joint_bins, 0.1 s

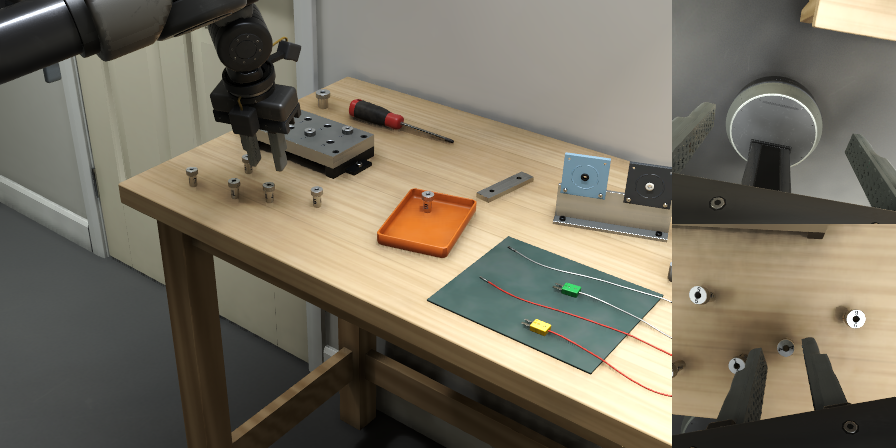R joints 104 21 -119 79 -57 8 130, 664 -197 71, 24 9 -97, 36 -93 0, 31. L joints 134 4 -120 108 -51 34 -166, 455 47 214, 0 0 -100, 0 -100 0, 110. Torso joints 654. Camera -102 -1106 669, 60 61 -51, 70 -71 -2

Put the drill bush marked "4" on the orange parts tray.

127 128 128 128 129 127 128 72 128 128 128 128 128 128 128 255 128
